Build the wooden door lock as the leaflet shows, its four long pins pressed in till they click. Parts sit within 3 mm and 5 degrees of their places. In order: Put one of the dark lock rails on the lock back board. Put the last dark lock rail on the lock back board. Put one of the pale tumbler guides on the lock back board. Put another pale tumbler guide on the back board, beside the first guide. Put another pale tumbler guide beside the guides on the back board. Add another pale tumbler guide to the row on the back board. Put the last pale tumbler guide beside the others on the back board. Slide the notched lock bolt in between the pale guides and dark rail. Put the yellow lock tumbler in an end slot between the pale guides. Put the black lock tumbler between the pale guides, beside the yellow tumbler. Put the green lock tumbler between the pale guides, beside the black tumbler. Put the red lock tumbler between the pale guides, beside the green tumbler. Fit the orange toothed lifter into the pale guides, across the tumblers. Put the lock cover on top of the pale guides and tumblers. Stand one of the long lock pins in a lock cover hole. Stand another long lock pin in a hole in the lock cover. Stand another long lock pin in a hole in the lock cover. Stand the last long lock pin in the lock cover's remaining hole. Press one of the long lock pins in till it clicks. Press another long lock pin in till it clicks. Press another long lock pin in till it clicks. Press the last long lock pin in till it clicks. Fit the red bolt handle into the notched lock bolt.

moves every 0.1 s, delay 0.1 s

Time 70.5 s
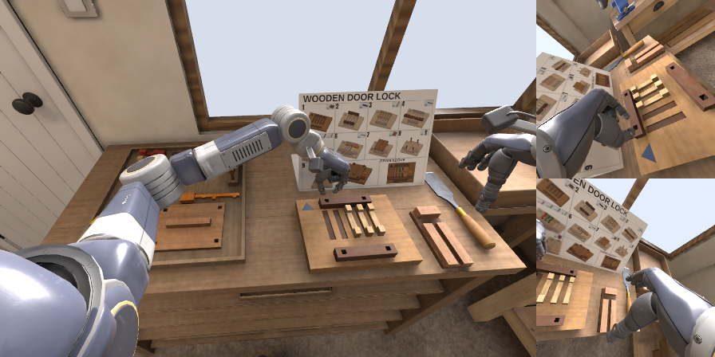C545 R602576328500600500534500594096t515488623i521606624m504606625r487607622l472604602e628567246 L543613358503600495402502481008t515470625i516437626m506457574r490460565l479461559e444579331 E520545

L439500521501484500500l500500501e456506481
L439499521500483500500e460506479
L439499521500482500500e464504478
L439499521501481501500e468503478
L439500521501481501500e471502478
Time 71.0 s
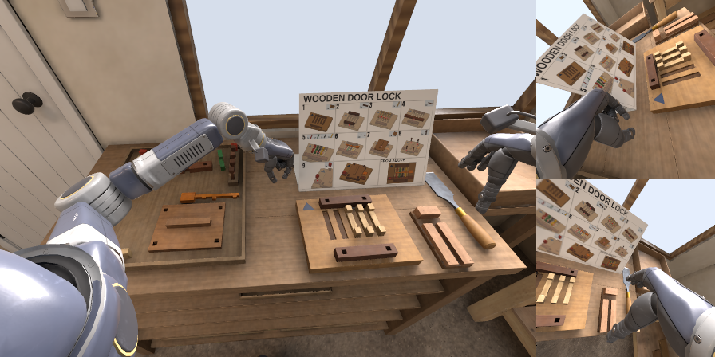C545 R602576328500600500534500594096t515488623i521606624m504606625r487607622l472604602e628567246 L509612371505600498412503452008t515470625i516437626m506457574r490460566l479461560e420582320 E520545

L440500521501480500500e475502478
L440499521501480500500e478501479
L439499521501480501500e481499481
L439500521500480501500e484498483
L440500521500480501500e487498485
